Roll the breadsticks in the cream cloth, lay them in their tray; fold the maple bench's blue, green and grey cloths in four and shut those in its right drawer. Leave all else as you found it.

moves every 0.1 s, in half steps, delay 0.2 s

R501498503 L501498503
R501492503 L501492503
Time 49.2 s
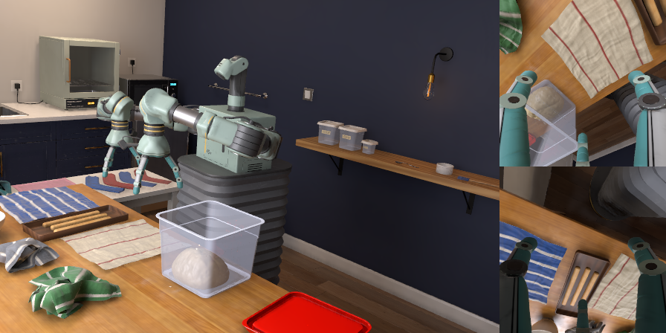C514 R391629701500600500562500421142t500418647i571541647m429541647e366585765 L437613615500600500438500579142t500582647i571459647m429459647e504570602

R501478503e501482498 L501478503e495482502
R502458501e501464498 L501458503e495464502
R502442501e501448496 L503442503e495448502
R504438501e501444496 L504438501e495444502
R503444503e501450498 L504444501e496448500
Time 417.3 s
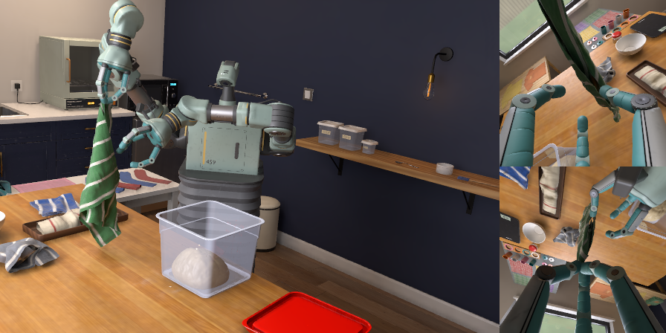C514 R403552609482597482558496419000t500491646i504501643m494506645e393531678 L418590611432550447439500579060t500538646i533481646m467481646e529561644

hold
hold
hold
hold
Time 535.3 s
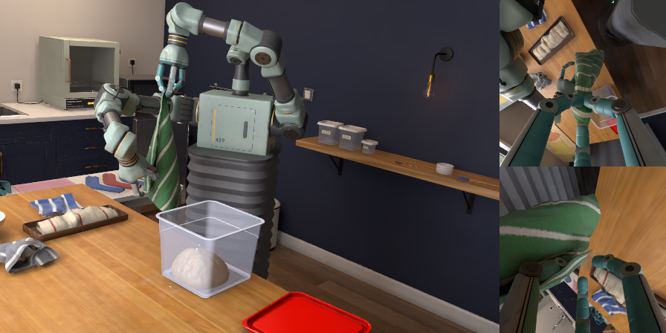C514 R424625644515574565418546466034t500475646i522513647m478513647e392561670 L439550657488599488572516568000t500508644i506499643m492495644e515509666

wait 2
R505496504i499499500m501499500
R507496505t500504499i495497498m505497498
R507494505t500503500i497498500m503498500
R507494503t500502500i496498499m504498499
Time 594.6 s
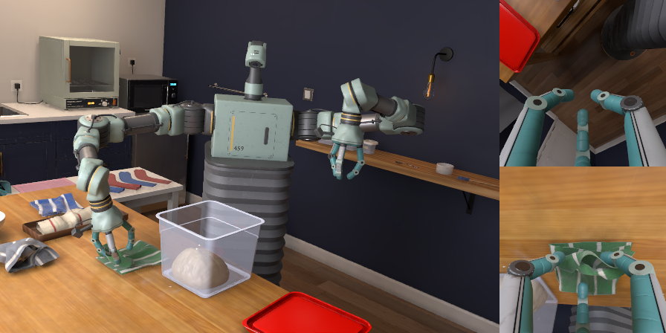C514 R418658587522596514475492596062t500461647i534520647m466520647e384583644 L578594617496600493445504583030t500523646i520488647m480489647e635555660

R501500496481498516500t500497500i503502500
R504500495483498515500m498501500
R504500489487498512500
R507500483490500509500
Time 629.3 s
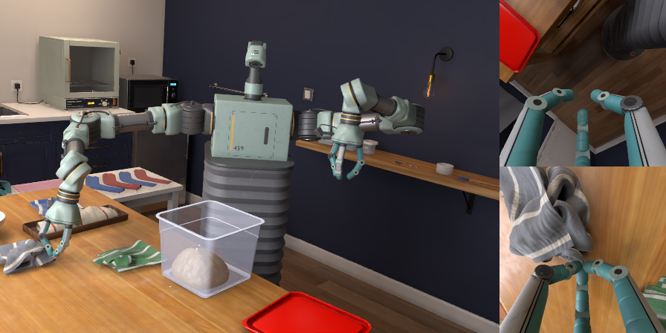C514 R376659583483597482595521524000t500491645i507505644m497501642e373583661 L577594617496600493445504583030t500523646i520488647m480489647e635555660

hold
hold
R504494501
hold
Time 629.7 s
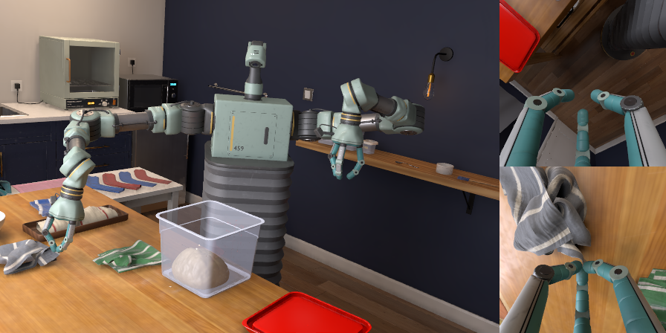C514 R378656584483597482595521524000t500491645i507505644m497501642e373582661 L577594617496600493445504583030t500523646i520488647m480489647e635555660

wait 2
R501490503
R499484504503500499500
R495474502503500497500
R492468503503500497500
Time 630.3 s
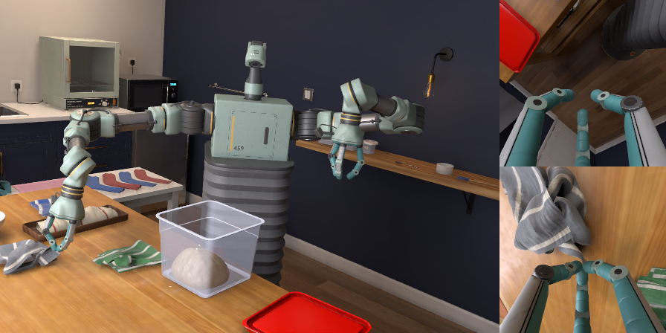C514 R378656584483597483595521524000t500491645i507505644m497501642e373582661 L577594617496600493445504583030t500523646i520488647m480489647e635555660

R490462503503500497500
R488458504503500497500
R488456502504500495500e502482494
R488454502504500495500e502482494
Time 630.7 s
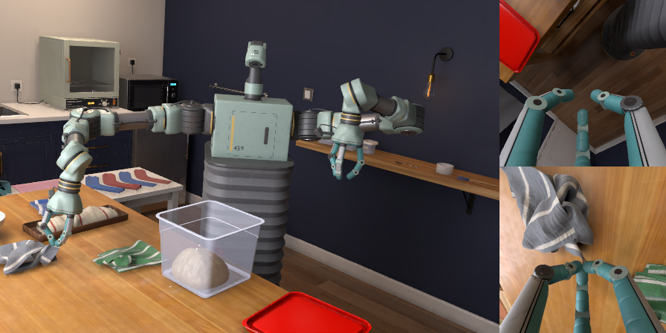C514 R377650584485598485595518524000t500491645i507505644m497501642e373580662 L577594617496600493445504583030t500523646i520488647m480489647e635555660

R490454503504500495500e502480494
R488454504
R490452504503500497500
R488450504
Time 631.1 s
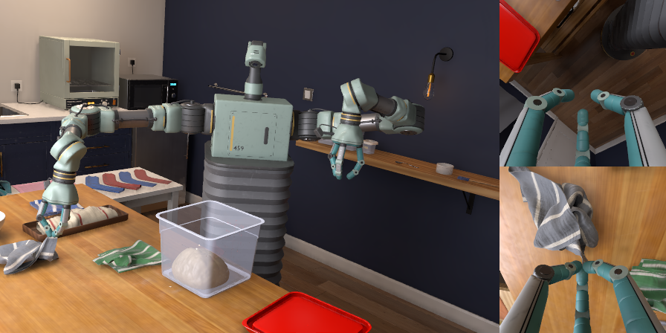C514 R375644584488598487596515525000t500491645i507505644m497501642e373577662 L577594617496600493445504583030t500523646i520488647m480489647e635555660

R488446504503498499500
R487444506503498499500
R487442506503498499500
R485440505503498499500
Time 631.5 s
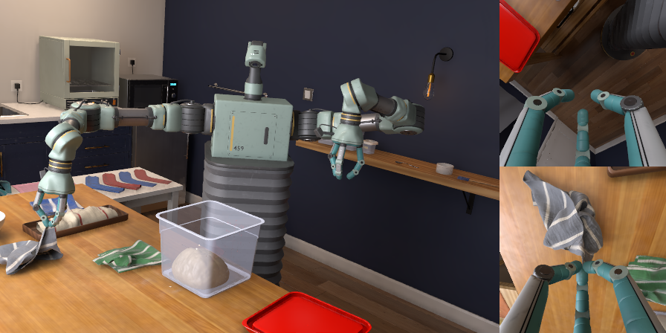C514 R372636584489599488596514526000t500491645i507505644m497501642e373575662 L577594617496600493445504583030t500523646i520488647m480489647e635555660

R485440505
R487442506503496499500
R490446504
R490450504
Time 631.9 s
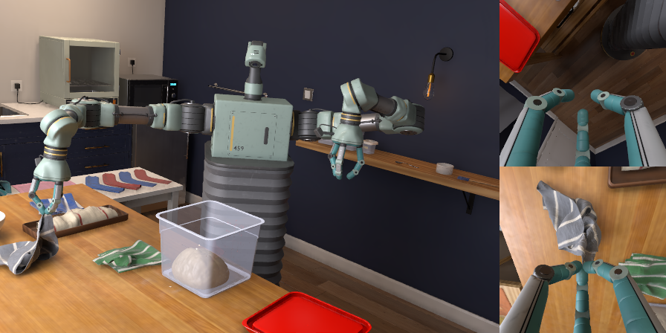C514 R370627584490599489595513527000t500491645i507505644m497501642e373572662 L577594617496600493445504583030t500523646i520488647m480489647e635555660

R491458505500498500500
R494466504
hold
hold
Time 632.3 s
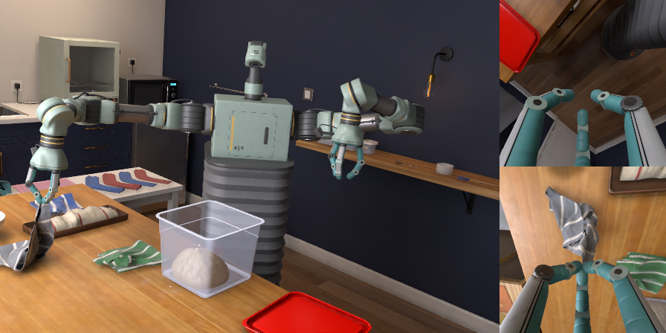C514 R368620585490599490595512529000t500491645i507505644m497501642e373569662 L577594617496600493445504583030t500523646i520488647m480489647e635555660

hold
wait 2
R501486503
R500476504500498500500
R500466506
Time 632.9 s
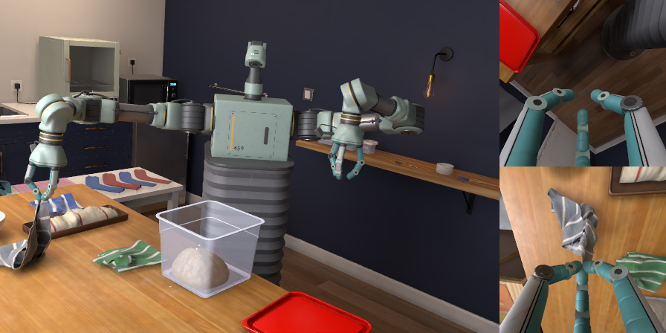C514 R368619585490599490595512529000t500491645i507505644m497501642e373569661 L577594617496600493445504583030t500523646i520488647m480489647e635555660

R500458506
R499452508502498501500
R497446507502496501500
R497440507
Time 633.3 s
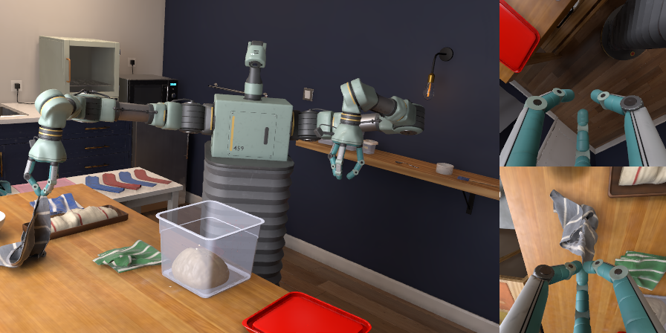C514 R367614585491599489595512529000t500491645i507505644m497501642e373567661 L577594617496600493445504583030t500523646i520488647m480489647e635555660

R497436507500496500500
R499434508500496500500
R496434509
R496434509500496500500
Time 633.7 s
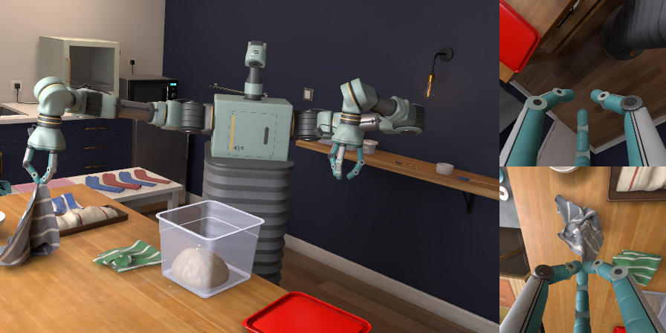C514 R367605586491599490594512532000t500491645i507505644m497501642e374563661 L577594617496600493445504583030t500523646i520488647m480489647e635555660

R496434509501496503500
R498434510501494503500
R498438510
R498440510500494500500
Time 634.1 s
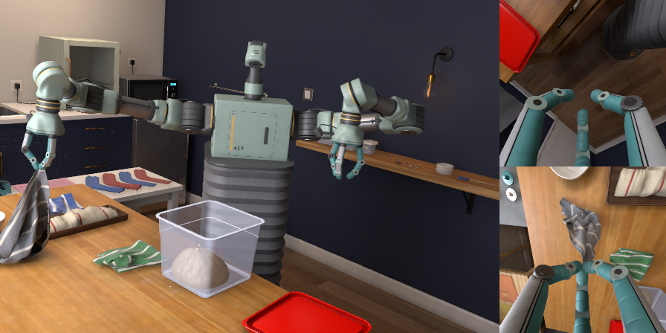C514 R366596587491599490593512534000t500491645i507505644m497501642e375558660 L577594617496600493445504583030t500523646i520488647m480489647e635555660

R499444508
R500444511499494502500
R504444512499494502500
R505444515499494502500
